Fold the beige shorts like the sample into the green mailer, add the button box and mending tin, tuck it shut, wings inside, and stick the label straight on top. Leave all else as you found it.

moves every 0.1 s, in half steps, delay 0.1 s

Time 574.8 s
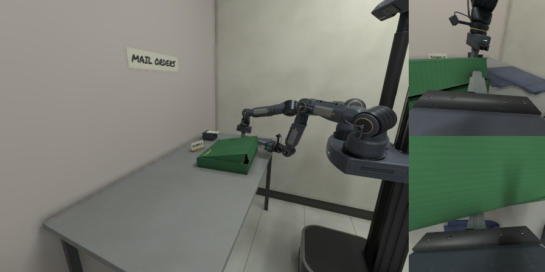C515 R573615614484599500409486540000e645543568 L600607588437496577577503563000e649535523

hold
hold
hold
L492496502
L487496505502502500500
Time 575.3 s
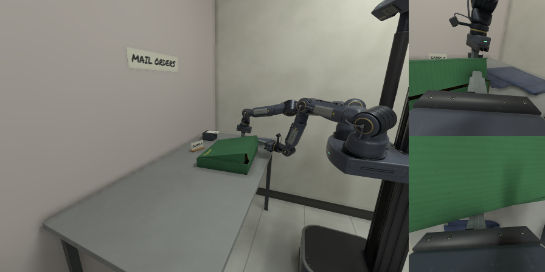C515 R573615614484599500409486540000e645543568 L600607588437496577577503563000e649535523

L487496505
L489496505
L489496505
L489498505
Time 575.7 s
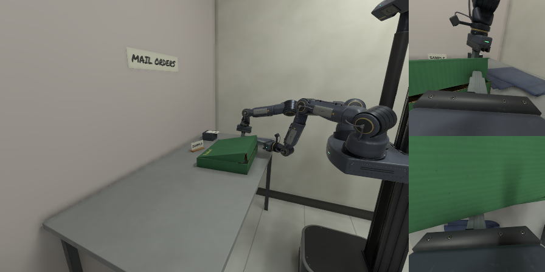C515 R573615614484599500410486540000e645543568 L598607589438495578578502563000e648535522

L490500502
L494502501
L496502501
L496504501
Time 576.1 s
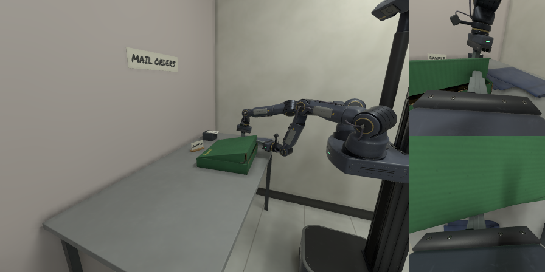C515 R573615614484599500410485540000e645543568 L597607590438495578578502562000e647536522

L496504501
L496504501
hold
hold
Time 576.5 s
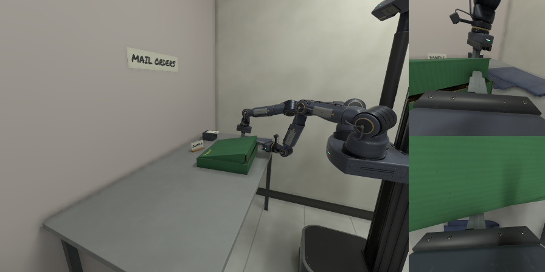C515 R573615614484599500410485540000e645543568 L597609590438495578578502563000e647537522

hold
L498500500
L498504500
L498506500
L498506500
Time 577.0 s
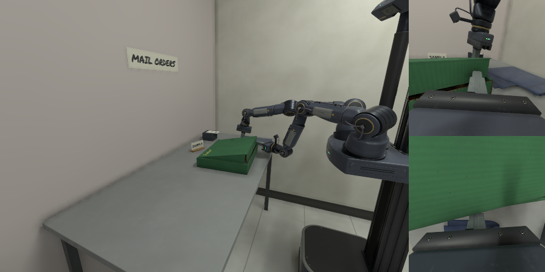C515 R573615614484599500410485540000e645543568 L597610590438495578578502563000e647538522

L498506500
L498506500
L498506500
L498508500
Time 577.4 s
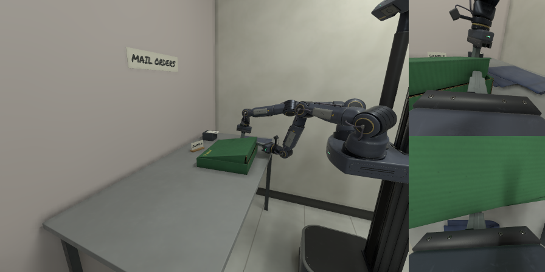C515 R573615614484599500410485540000e645543568 L597611590438495578578502563000e647540522

L498506500
hold
hold
L513496493
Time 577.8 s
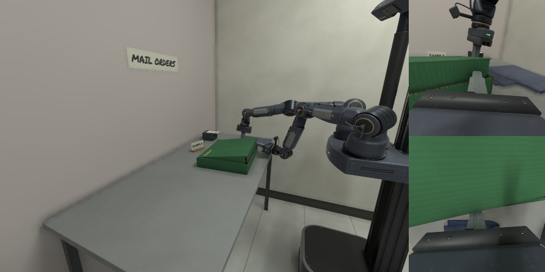C515 R573615614484599500410485540000e645543568 L597612590438495578578502563000e647541522

L528492487
L525486486495498495500
R505506495 L517480484489498490500
R510490498 L506474480487496489500
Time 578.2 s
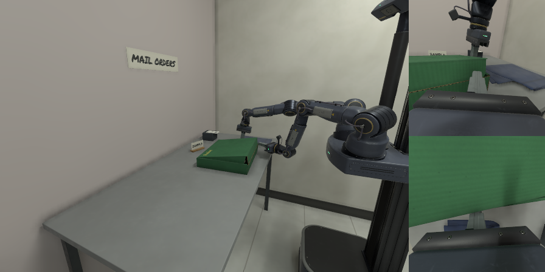C515 R573615614484599500410485540000e645542568 L602609587437501578578502563000e649534523

R519470502 L496472476487496487500
R522454507504500507500 L494470473487496487500
R524450507509498514500 L491470471487496487500
R526452506513498520500 L489472470487496487500
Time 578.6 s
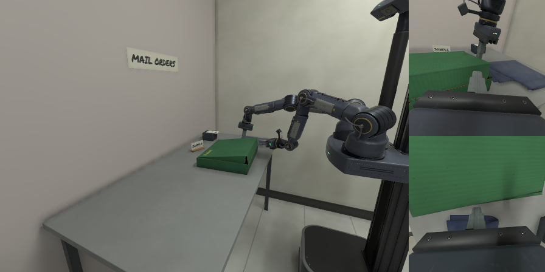C515 R577607615479598503410480539000e643529559 L600604581435515575576501565000e648519519

R527452508514498524500 L487474470484496485500
R529456512516498525500 L484478469484496485500
R527462512516500525500 L482482467484496485500
R522470513514500524500 L478486468484494485500
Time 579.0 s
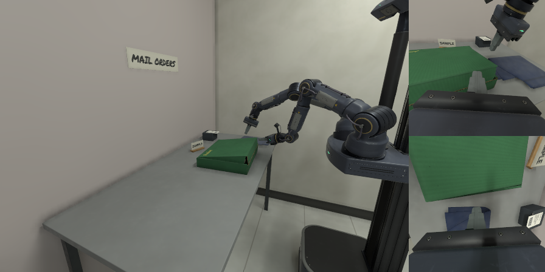C515 R583598618461591513416459535000e645512550 L597599575436531570574500567000e645506513

R517472519514500525500 L472486469486494485500
R513474522514502525500 L467488473486494485500
R514476524512504526500 L465490471484494485500
R514478524512504526500 L463492472484494485500
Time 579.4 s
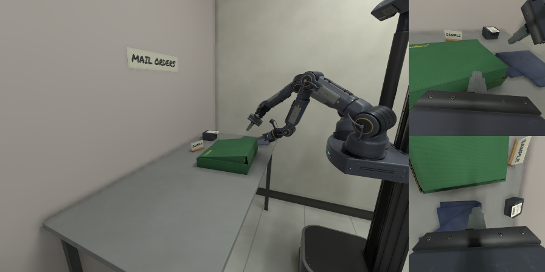C515 R586592623444580522426440531000e652501554 L590597569437546563571500571000e642497506

R514478524512504526500 L463496472484494485500
R514480524512504526500 L461504474486494485500
R514484525512504526500 L456510477486494485500
R511490522509504522500 L461514480489494486500
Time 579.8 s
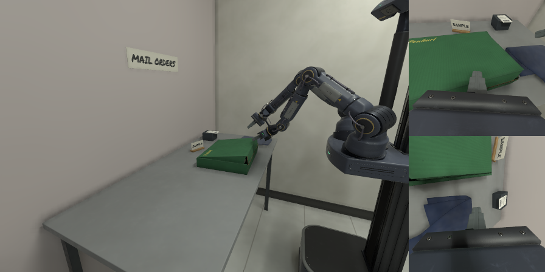C515 R589589628431566531440425527000e658495561 L581598564440559554567500574000e639494502

R506490517508504519500 L470510486491496490500
R504492509507502511500 L481506490495498495500
R502496501
R502498500500500502500
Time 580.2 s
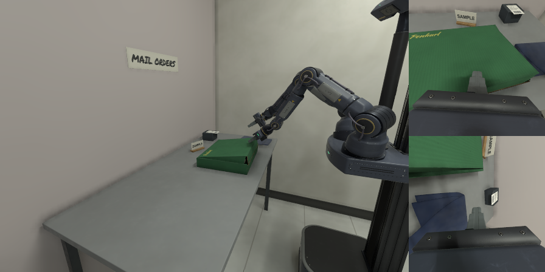C515 R590588631427558535447419525000e656497561 L576599562442564550566500575000e638495501

hold
hold
L501502498
L503506497
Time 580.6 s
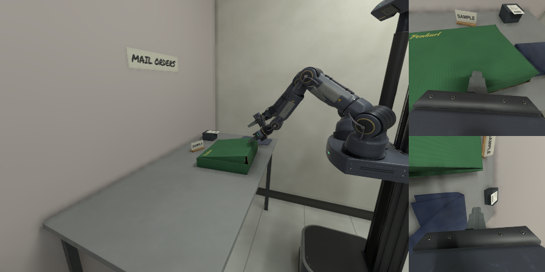C515 R590588632426558535448418525000e656497561 L576600562442564550566500575000e638495501

L503510497
L503510497
L503510497
L503510497
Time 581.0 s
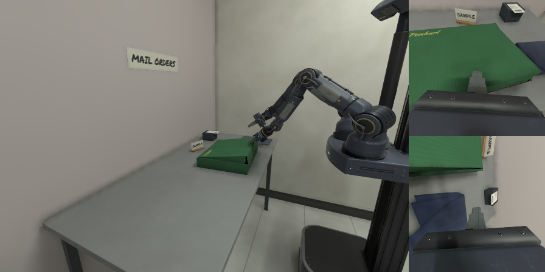C515 R590588631426558535448418525000e656497561 L576602562442564550566500575000e637496502

L505514497
L503514497
L503514497
L503514495
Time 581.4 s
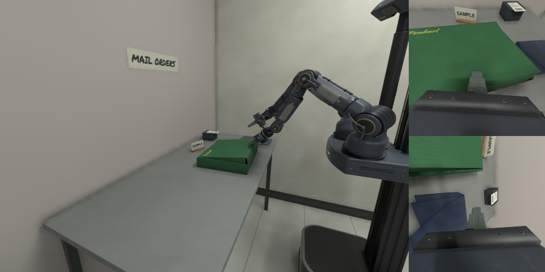C515 R590588631426558535448418525000e656498561 L577604562442564550566500575000e636498502

L503514495
L503514497
L503514497
L503514497
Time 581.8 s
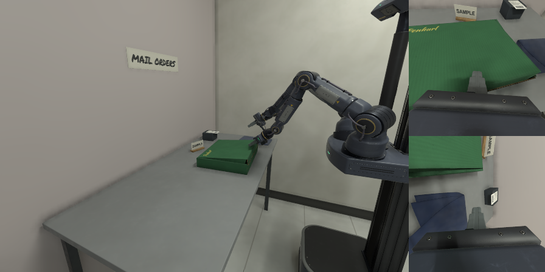C515 R590588631426558535448418525000e656498561 L577606562442564550566500575000e635499503

L501512498
L501512498
L501512498
L501512498
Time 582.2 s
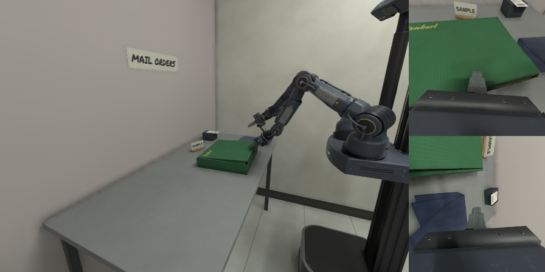C515 R590588631426558535448418525000e656498561 L577609562442564550566500575000e634502504

L501512498
L501512498
L501510498
L501508498
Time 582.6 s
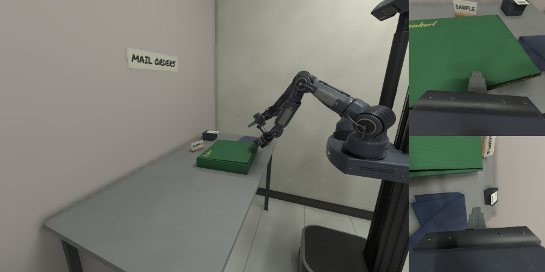C515 R590588631426558535448418525000e656497561 L577611562442564550566500575000e633504504

L501508498
L501508496
L501508496
L501508498
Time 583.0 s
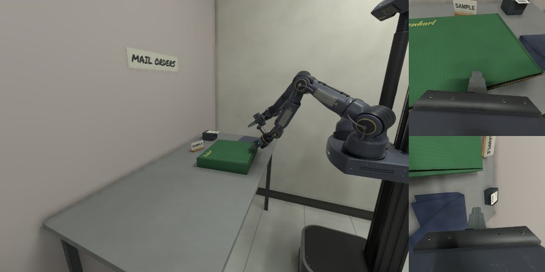C515 R590588631426558535448418525000e656497561 L577613562442564550566500575000e633504505

hold
hold
R501502496501500504531 L501476496
R503506495503500505500 L501450496
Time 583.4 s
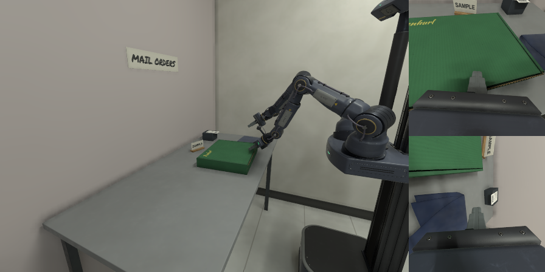C515 R590588631425557535449418525000e656498561 L577612562442564550566500575000e633504504

R505510495504500509500 L501436498498508499500
R503512495505500511500 L502440500493516496500
R503514495507500513500 L498448499490522494500
R505512495507500513500 L496454499490528494500
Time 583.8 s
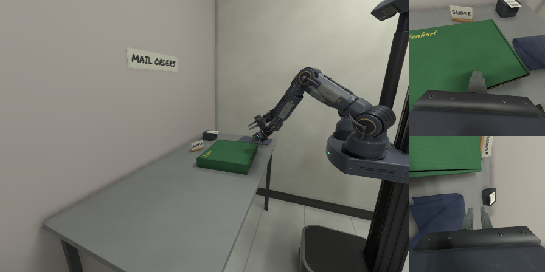C515 R590591631422551536454414522023e653501560 L577600562448567552572501570000e634495499

R505514495507502513500 L490456494488530493500
R505514495507502513500 L488460493488530493500
R505514495507500513500 L482464492488530493500
R505514497507500513500 L477468491488530493500
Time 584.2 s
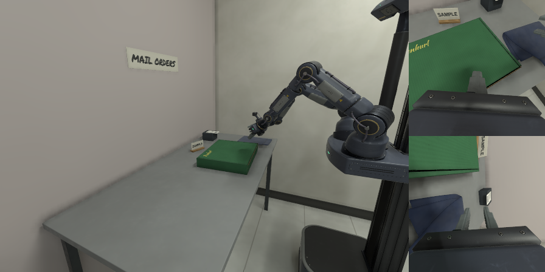C515 R591594630417540540464408517031e649509558 L574591561466575556587503549000e624489482

R505514497505500513500 L475474489488530493500
R505514497505502513500 L468478487488530493500
R505514495507502513500 L464484486488530493500
R504514493507500513500 L466488485490528494500
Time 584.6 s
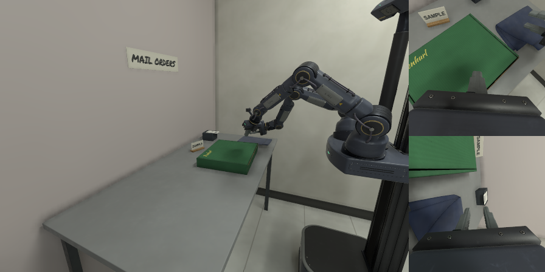C515 R592598629414530542473405513031e646516559 L567586558483582554596502528000e614494472

R505510497505500511500 L470492486493522496500
R506506499504500507500 L479496490495516495500
L493498496497508497500
hold
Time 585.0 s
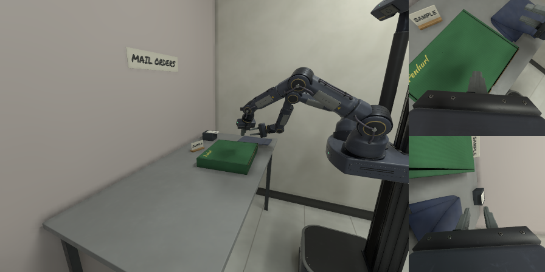C515 R592600629413524543478403510031e645520560 L562585556492585552599499516000e609499470

L502498500
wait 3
R500500500
hold
hold
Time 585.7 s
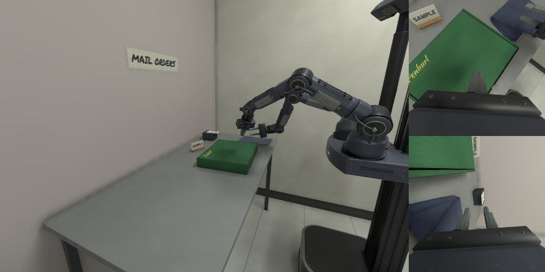C515 R592600629413524543478403510031e645521560 L562585556492585552599499516000e609499470

hold
B503499500
B511496500
B523491500
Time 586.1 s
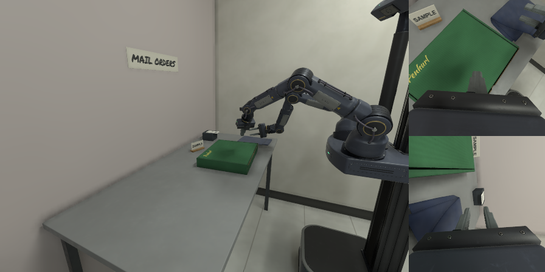C515 R592600630413524543478403510031e645521560 L562585557492585552599499516000e609499470

B535487500
B544483500
B550481500
B556479501
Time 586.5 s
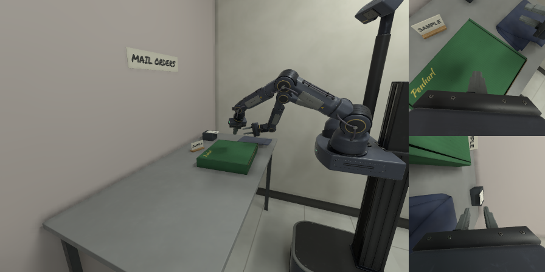C515 R578600645413524543478403510031e630521576 L547586572492585552599499516000e595500486

B558478500
B556479500
B551481500
B546483500
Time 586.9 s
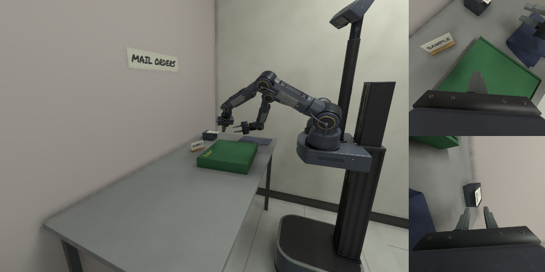C515 R562600662413524543478403510031e617521590 L532586589492585552599499516000e581500500

R501498498 B536486500
B525491500
B513496500
hold
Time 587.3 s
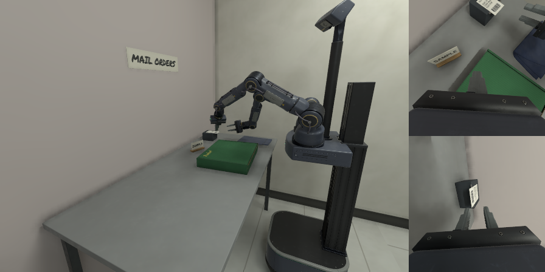C515 R551600673413524543478403510031e604520604 L521585600492585552599499516000e569499513

hold
hold
hold
hold
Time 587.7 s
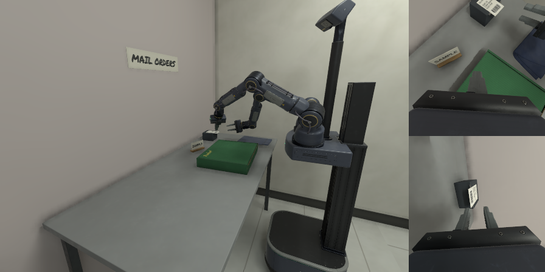C515 R551600673413524543478403510031e604521604 L521585600492585552599499516000e569499514

hold
hold
R496506501
R489514505500500502500
R482522510501498504500
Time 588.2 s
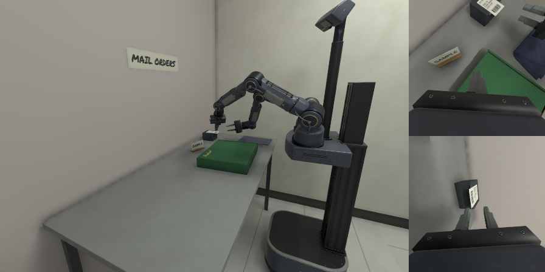C515 R550602673413524542479403510031e604523604 L521585600492585552599499516000e568499513

R476526514501498504500
R475524514503500503500
R474520512503500503500
R474518512501498504500
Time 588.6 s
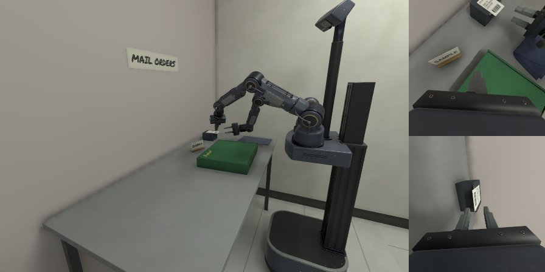C515 R544607677412521542481402509031e603531607 L521585600492585552599499516000e569499513

R473516515501498504500
R471512515503498503500
R473508515503500503500
R470506513
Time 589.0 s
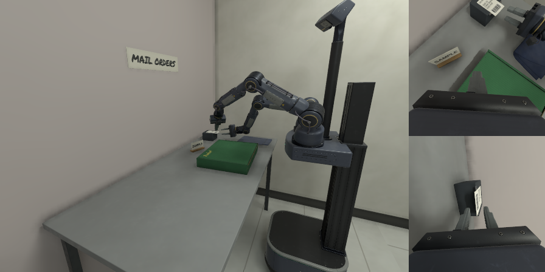C515 R538610680411518541484402507031e603536610 L521585600492585552599499516000e569499513

R469504516
R467504516
R468502514
R476500510
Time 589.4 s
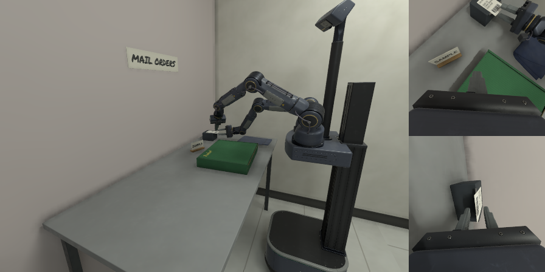C515 R530612684411517541484402507031e605543613 L521585600492585552599499516000e569499513

R483498506
R492498502
hold
hold
